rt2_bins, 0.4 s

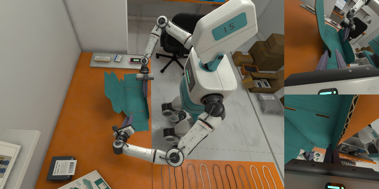R 387 -30 792, -6 80 -60, -99 -14 -9, 3. L 498 159 807, -18 -89 -43, -80 -12 58, 30. Base. Camera 461 603 1793, -4 -54 -84, -100 -1 5

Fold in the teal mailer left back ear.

0 120 127 126 136 72 125 255 118 87 139 128 128 128 196 128 128 128
